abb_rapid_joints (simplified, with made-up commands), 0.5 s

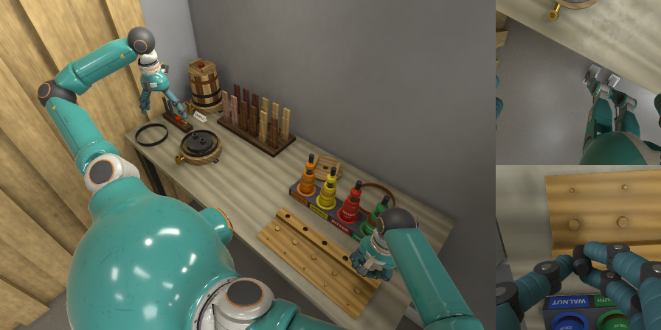R joints 79 95 -67 121 98 -80 -45, 383 -348 961, 1 1 -100, 1 100 1, 5, tips 0 -12 145, 12 13 146, -12 8 146. L joints 123 111 -79 116 -60 110 -29, 306 398 1173, 0 0 -100, 42 -91 0, 126, tips 0 75 145, 12 -74 147, -12 -74 147. Torso joints 467. Base. Camera -46 -370 1726, 47 51 -72, 70 -72 -5
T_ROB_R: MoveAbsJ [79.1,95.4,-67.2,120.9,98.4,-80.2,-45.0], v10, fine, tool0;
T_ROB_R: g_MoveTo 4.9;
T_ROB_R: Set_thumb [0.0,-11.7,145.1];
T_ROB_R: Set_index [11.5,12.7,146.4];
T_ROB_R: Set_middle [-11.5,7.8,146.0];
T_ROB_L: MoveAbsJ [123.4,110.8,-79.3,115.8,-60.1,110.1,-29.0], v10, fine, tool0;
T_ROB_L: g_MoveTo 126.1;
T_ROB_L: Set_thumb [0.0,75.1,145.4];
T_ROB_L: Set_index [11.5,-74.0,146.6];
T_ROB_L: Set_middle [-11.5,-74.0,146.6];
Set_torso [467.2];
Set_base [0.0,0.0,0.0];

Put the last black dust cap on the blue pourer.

T_ROB_R: MoveAbsJ [88.5,84.1,-63.1,95.7,102.1,-95.0,-56.4], v300, fine, tool0;
T_ROB_R: g_MoveTo 0.0;
T_ROB_R: Set_thumb [0.0,-4.2,142.1];
T_ROB_R: Set_index [11.5,5.8,143.5];
T_ROB_R: Set_middle [-11.5,3.2,144.4];
T_ROB_L: MoveAbsJ [123.3,110.8,-79.3,115.8,-60.2,110.0,-29.1], v10, fine, tool0;
